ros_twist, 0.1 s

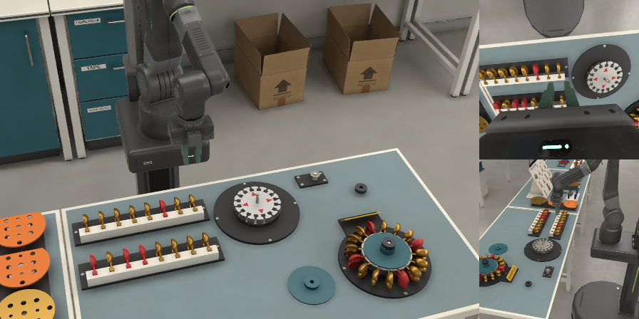R 416 16 183, 0 0 -100, -2 100 0, 20. Base. Camera 1700 -256 1313, -72 23 -65, 27 96 3

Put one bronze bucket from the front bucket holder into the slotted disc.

twist: {linear: {x: 0.003, y: 0.001, z: -0.200}, angular: {x: 0.00, y: 0.00, z: 0.00}}
gripper: {position: 0.020}
cmd_vel: {linear: {x: 0.000, y: 0.000}, angular: {z: 0.00}}
